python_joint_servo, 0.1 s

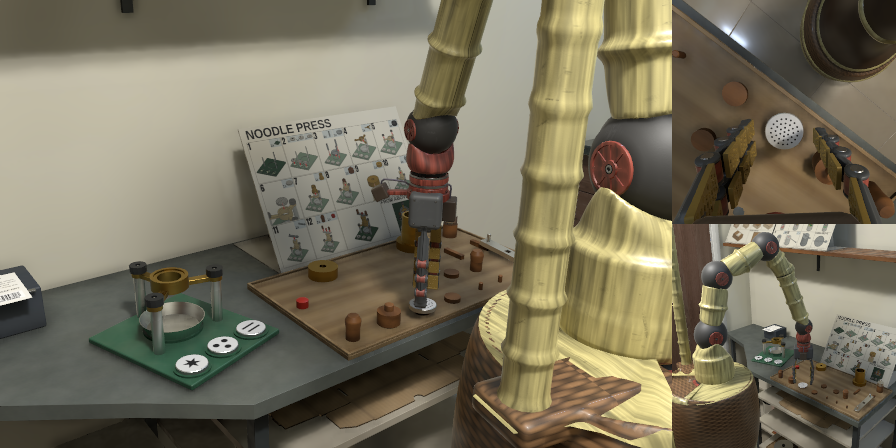R joints 2 12 43 104 0 22 126, 472 -15 856, -1 0 -100, -79 61 1, 66. Torso joints 261. Base. Camera -429 566 1372, 85 -39 -35, -41 -91 1
arm.servo_j([0.034, 0.210, 0.748, 1.814, -0.006, 0.379, 2.202])
arm.gripper.move(0.066)
torso.move(0.261)
base.move(0.000, 0.000, 0.000)

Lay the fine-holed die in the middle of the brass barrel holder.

arm.servo_j([0.035, 0.232, 0.763, 1.803, -0.006, 0.347, 2.202])
